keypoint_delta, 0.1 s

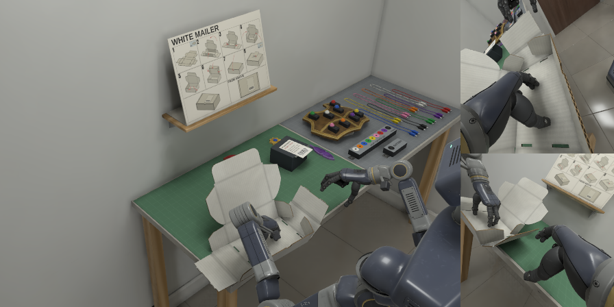R 371 1087 1274, -47 88 -3, -82 -42 39, 83, tips 15 -2 124, 24 96 126, 7 96 126, -10 40 66, -22 39 60. L 126 1174 1124, -1 100 2, -63 1 -78, 79, tips 15 0 124, 24 -93 125, 6 -93 125, -10 -40 66, -21 -39 60. Base. Camera 1952, 0 58 81, 100 -1 0

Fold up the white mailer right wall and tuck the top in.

R526532461477502546475465511t500499500m500500500r500499499l500500500 L499517499513500510494499487t501490501i500500500m500500501l500500499 B500500500
